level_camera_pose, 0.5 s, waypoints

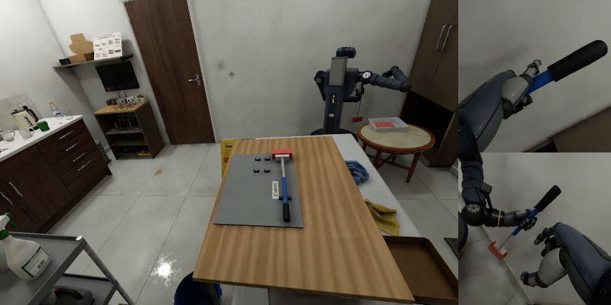R 1535 804 2358, -3 99 10, -31 -10 94, 41, tips 15 8 124, 15 85 125, 7 43 74, -10 40 66, -21 39 60. L 1511 865 2513, 96 -26 8, 10 6 -99, 0, tips 65 -97 78, 22 -39 60, 5 -39 53, -12 -38 48, -28 -38 58. Base. Camera 1583, -7 51 86, 99 14 0
R884701839497599510469490594041t500500500i500500500m500500500r500500500l500500500 L878716878596474508510506401000t500500500i500500500m500500500r500500500l500500500 B500500500

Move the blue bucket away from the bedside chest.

R884703840497599510469490594042m500501499r500501500l501500499 L878718878596474508510506401000t500501501i500498497m500495500r500497498l500498498
